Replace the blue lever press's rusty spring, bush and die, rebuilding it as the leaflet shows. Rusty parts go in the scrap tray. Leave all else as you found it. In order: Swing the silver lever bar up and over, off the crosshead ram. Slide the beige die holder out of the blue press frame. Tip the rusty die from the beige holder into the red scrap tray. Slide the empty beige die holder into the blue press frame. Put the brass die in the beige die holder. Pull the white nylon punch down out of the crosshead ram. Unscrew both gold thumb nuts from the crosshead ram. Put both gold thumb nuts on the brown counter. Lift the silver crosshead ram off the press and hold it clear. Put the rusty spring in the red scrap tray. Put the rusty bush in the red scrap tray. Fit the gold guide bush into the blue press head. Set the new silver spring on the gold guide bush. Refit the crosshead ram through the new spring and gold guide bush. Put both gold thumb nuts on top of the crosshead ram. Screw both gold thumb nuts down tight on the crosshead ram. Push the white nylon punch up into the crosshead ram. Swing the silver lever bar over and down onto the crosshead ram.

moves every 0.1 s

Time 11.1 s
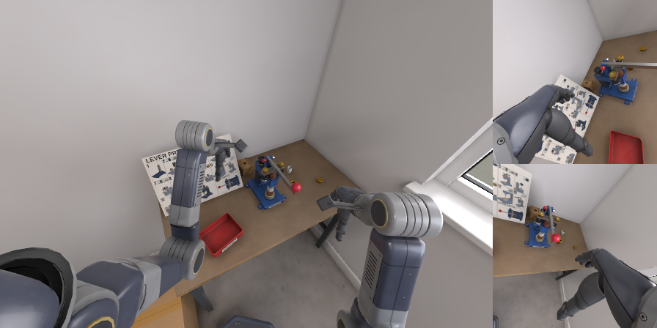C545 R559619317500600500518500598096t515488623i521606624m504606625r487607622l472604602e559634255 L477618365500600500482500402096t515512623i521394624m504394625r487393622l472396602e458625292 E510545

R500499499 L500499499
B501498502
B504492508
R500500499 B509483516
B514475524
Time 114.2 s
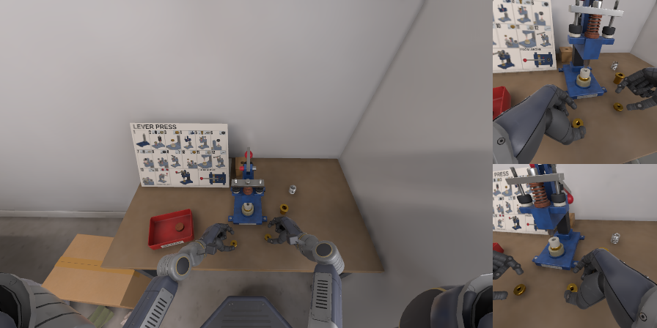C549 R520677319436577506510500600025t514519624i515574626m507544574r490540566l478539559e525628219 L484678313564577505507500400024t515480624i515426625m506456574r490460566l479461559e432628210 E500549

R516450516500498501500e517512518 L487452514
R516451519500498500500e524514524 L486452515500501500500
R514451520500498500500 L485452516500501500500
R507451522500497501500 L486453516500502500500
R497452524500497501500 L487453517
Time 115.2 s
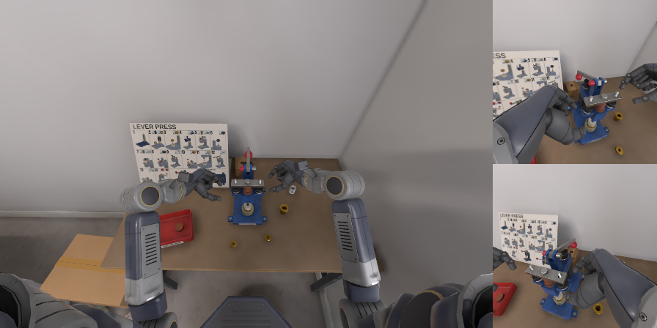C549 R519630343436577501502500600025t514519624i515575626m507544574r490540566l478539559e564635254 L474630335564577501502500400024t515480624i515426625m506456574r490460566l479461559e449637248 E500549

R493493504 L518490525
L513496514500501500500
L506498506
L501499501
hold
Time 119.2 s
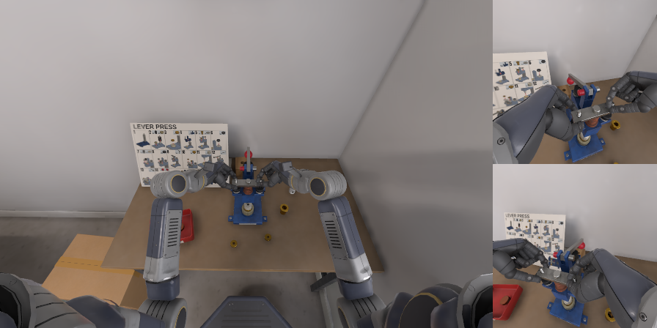C549 R509632345435576500500500600000t519539622i523550622m507544563r490541557l479541552e563635255 L487633345564577500499500400009t516470624i515436625m507456564r490459557l479459552e451636253 E500549

R503498501t497504499i494497499l500501499 L498492500
R505495501t500501499i497498499r500501499 L497487500r500498499
R506489500t502500500i499501500 L498482499
R506480499t501498501i499502501 L499476499
R504473498i500499500m500500501r500500501l500500501 L501472498t502489496i502509496
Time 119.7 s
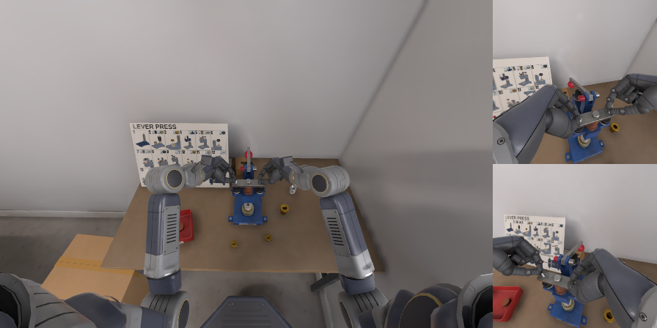C549 R510628344436577500500500600000t516538622i517554624m507545563r490542556l478542551e565634258 L486628345564577500500500400000t515457620i517450621m507455562r490457556l478459551e453635256 E500549

R502468499t499496502i499506502m500499507r500498506l501498505e516490525 L501468498t503489496i502510496
R500465500m499498511e518487530 L500466499t500509504i498491504m499501512r500503510l501502509
R500464500t499498501l500499503 L499465500t501502502i499497502m499501511l501502508
R499465499r500500502l500500502 L499464500t500508503i498493503m500500509r500502508e513487531
R499466498r500500502 L500466499l500500502
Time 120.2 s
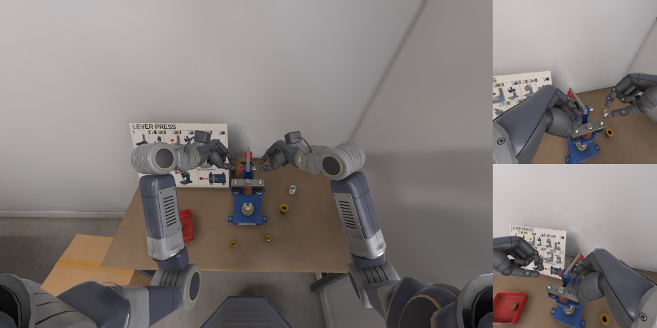C549 R510608345436577501501500600003t515534624i516559626m506543574r490540562l478540556e572627273 L486608345564577500500501400000t515462623i516444624m506456573r490460565l479461559e458630271 E500549

R500470498r500500502l500500502 L500470498m500500501
R500477499r500500502l500500502 L500477498
R499484499r500500502 L500484499
R499491499r500500502 L499492499
Rl501500501 L499497499
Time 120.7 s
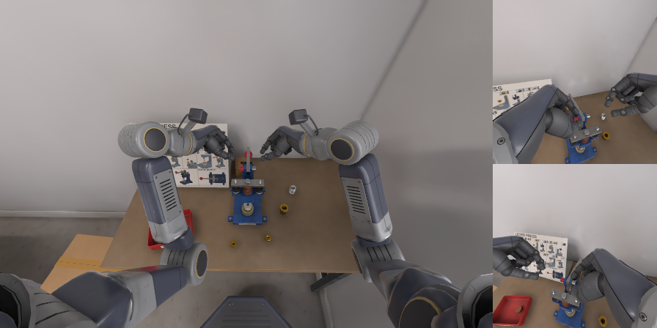C549 R510597345436577501501500600003t515534624i516559626m506543574r490540565l478540558e574621282 L486597345564577500499500400003t515466624i516441626m506456574r490460566l479461560e461625280 E500549

hold
hold
Rl500499501
hold
R501505499t500492500i499509500 L499505499t500508500i499491500
R502513499t500486500i499515500 L498513499t500514500i499485500
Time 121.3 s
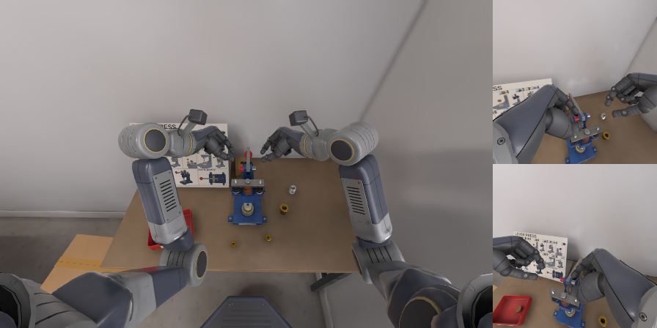C549 R510598345436577501501500600005t515532624i516561626m506543574r490540566l479539560e574622281 L486598345564577500499500400005t515468624i515439626m506456574r490460566l479461560e461626279 E500549

R504524499 L495524499
R507536499 L493537499
R508544499 L492545499499500499500i500498500
R508547499 L491546499
R507541499499501500500e488512467 L491541499500500500500
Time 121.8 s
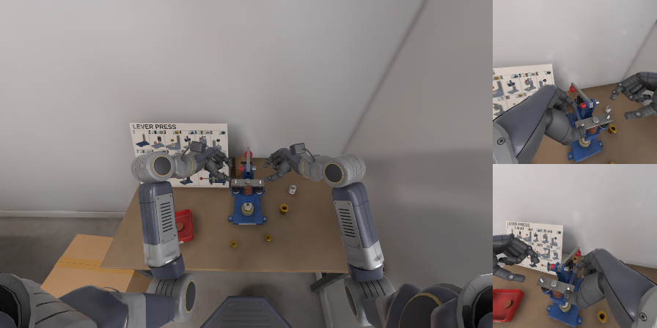C549 R515621345435576500501500600024t515520624i515574626m506543574r490540566l479539560e568632263 L482620345565576499499499400024t515480624i515426626m506456574r490460566l479461560e455633264 E500549

R506530499 L494530499
R504517499 L497518499
R501507499
hold
R500500499 L500499499
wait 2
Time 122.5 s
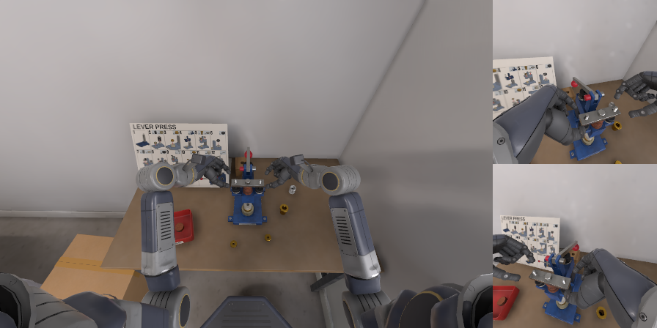C549 R516628345435576500501501600024t515520624i515574626m506543574r490540566l479539560e565634256 L481627345564576499499500400024t515480624i515426626m506456574r490460566l479461560e453635257 E500549

hold
R494505499501500499500 L505506499
R489511499 L511512500
R487514499 L513514499
R488513499 L511513499
